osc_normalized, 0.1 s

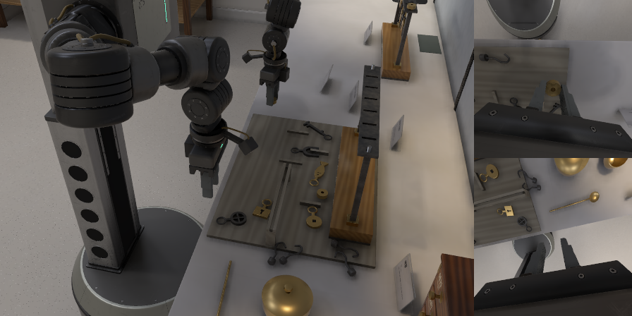R 367 -349 982, 0 0 -100, -1 -100 0, 31. L 404 224 842, 0 0 -100, 22 97 0, 27. Base. Camera 578 -1038 1647, -17 75 -64, 97 23 1

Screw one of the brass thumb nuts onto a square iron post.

[0.000, 0.000, 0.000, 0.000, 0.000, 0.000, 0.44, 0.113, -0.020, 0.132, 0.007, 0.001, 0.033, 1.00, 0.000, 0.000, 0.000]
